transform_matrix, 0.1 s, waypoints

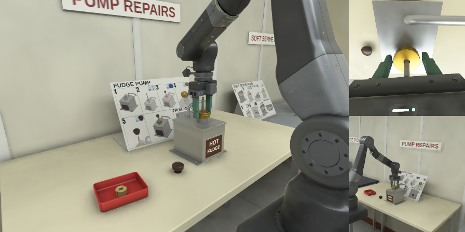R 514 -88 164, 0 0 -100, 20 -98 0, 64. Base. Camera -54 421 373, 80 -54 -28, -56 -83 -1
matrix: 0.981 0.196 0.000 0.514 0.196 -0.981 0.001 -0.088 0.000 -0.001 -1.000 0.164; gripper: 0.064
base: 0.000 0.000 0.000

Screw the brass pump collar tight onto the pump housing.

matrix: 0.800 0.601 -0.002 0.514 0.601 -0.800 0.001 -0.088 -0.001 -0.002 -1.000 0.164
base: 0.001 0.000 0.000
